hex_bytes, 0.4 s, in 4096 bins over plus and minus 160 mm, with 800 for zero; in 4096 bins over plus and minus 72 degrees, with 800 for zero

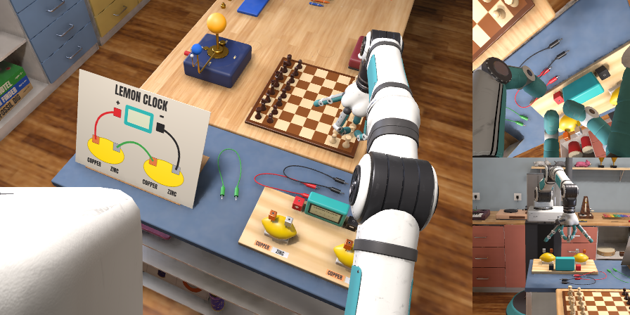R 305 769 686, 0 100 0, -42 0 -91, 28, tips 0 -22 132, 113 -36 130, 12 18 132, -13 18 133, -113 -36 130. Base. Camera 1008, 0 79 61, 100 0 0

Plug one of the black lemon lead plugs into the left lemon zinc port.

8067FB9D3800800800D23800800800800800800800800800800800800800800800800800800
